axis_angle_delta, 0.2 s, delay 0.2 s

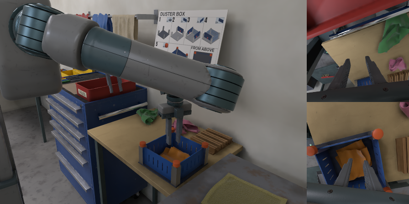R 509 -221 943, 0 0 -100, 97 -22 0, 32. L 484 259 1041, -3 -42 -91, 100 -8 0, 45. Base. Camera -32 -847 1428, 54 77 -36, 82 -57 1

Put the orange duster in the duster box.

right position: 0.3 1.1 -0.6; rotation: 0.00 0.00 1.00 18.4; gripper: 3.5
left position: 0.0 0.0 0.0; rotation: -1.00 -0.02 0.04 0.1
base: 0.0 0.0 0.0
